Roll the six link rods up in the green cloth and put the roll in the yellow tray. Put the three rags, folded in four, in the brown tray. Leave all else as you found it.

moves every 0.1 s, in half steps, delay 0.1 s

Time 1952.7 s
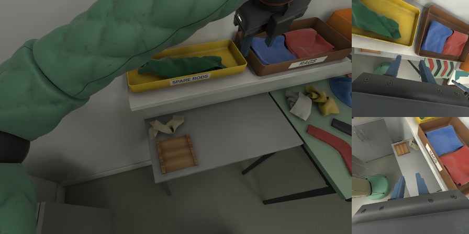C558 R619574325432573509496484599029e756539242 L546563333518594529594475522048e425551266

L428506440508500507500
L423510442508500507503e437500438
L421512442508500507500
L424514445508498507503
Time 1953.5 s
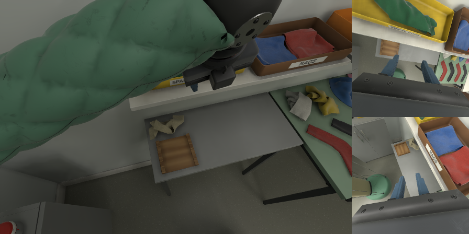C558 R619574325432573509496484599029e756539241 L516569312509591539596482521060e401552238

L478504483502500501500
hold
L498498496
hold
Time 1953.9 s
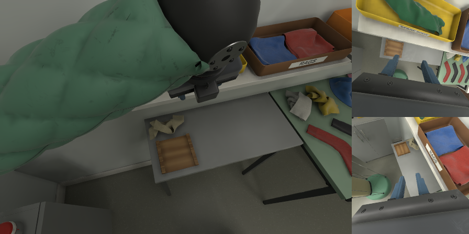C558 R619574325432573509496484599029e756539241 L512570309508591540596482520060e399553234

hold
hold
hold
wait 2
L498500496
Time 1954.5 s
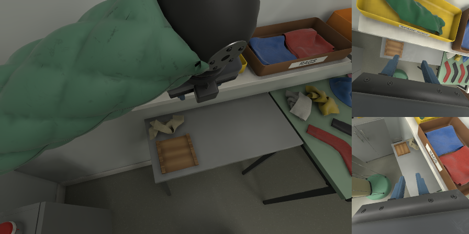C558 R619574325432573509496484599029e756539242 L512570309508591540596482521060e398553234

R498504496e495512512 L498504496e502506504
R498512496e497520513 L497514497e505516504
R497522497e495530512 L497522497e505528504
R498528499e495532512 L498528499e505534504
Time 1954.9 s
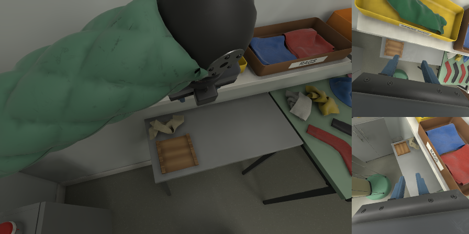C558 R619577325432573509496484599029e756542242 L512573309508591540596482521060e398555234

R497538497e496536510 L498538496e503538503
R498542496e496540510 L498542496e503542503
R498538496e496542510 L498538496e502544504
R500538497e496546510 L497540497e503546505
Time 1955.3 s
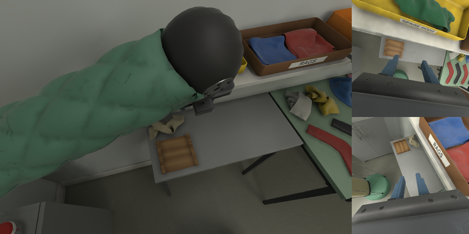C558 R619585325432573509496484599029e756547242 L512580309508591540596482521060e398561233

R498540499e495550512 L497542497e503548505
R497544497e495554512 L498546499e503552505
R497542497e495552512 L498544499e505552507
R498544496e496550510 L498544496e503552505
